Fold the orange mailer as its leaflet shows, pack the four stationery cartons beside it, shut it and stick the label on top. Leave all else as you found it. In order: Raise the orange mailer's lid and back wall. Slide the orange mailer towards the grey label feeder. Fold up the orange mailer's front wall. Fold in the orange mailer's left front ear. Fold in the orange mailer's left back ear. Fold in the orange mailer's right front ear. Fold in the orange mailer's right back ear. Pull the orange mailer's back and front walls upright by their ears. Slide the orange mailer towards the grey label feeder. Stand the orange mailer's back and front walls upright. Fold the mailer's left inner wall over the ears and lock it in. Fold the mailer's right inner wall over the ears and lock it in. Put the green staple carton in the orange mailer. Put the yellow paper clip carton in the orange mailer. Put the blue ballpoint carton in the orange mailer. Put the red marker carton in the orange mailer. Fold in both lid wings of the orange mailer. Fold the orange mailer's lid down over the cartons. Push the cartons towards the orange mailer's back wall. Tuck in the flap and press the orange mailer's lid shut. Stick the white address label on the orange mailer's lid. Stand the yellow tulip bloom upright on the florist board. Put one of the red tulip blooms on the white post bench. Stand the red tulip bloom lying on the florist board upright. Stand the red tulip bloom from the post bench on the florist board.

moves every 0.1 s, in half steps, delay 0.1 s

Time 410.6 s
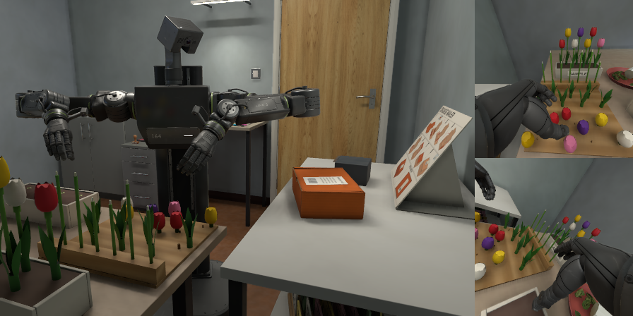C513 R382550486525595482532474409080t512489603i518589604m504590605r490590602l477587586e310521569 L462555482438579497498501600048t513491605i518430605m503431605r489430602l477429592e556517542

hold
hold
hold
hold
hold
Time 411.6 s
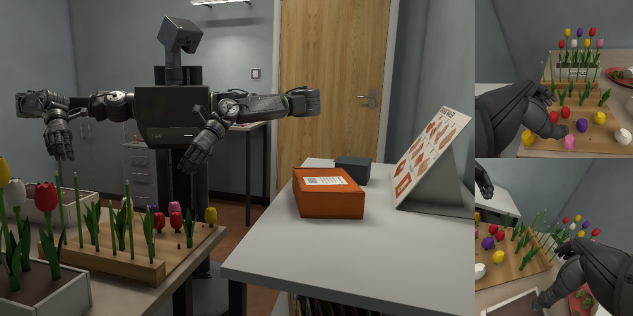C513 R382550486525595482532474409080t512489603i518589604m504590605r490590602l477587586e310521569 L462555483438579498498501600048t513491605i518430605m503431605r489430602l477429592e556517542

done
